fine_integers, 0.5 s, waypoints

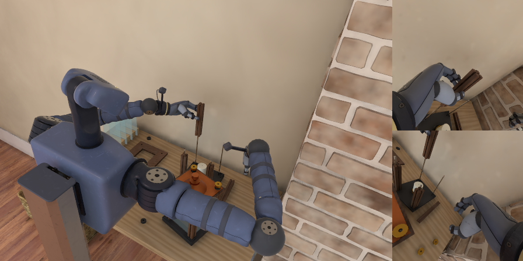R 476 -364 1123, 5 2 -100, 94 33 5, 38, tips 15 20 124, 24 73 126, 6 73 126, -10 40 66, -21 39 59. L 616 -61 1163, 7 -95 -29, -100 -7 0, 18, tips 15 -30 124, 24 -62 125, 6 -63 125, -10 -41 57, -21 -38 54. Base. Camera -450 -606 1994, 71 36 -61, 51 -86 7
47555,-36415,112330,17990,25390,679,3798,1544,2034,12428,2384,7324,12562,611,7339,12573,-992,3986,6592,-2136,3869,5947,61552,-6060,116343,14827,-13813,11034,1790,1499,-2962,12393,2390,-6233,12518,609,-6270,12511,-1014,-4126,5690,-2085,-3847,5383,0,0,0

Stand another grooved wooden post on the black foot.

47548,-36408,112335,17989,25390,679,3835,1550,2042,12429,2388,7328,12560,608,7344,12570,-996,3990,6609,-2063,3880,5880,61385,-6061,102481,14774,-13735,11049,304,1877,-5997,11135,2128,-4811,11978,510,-4811,11846,-1042,-4146,5629,-2006,-3847,5435,-13,0,-1
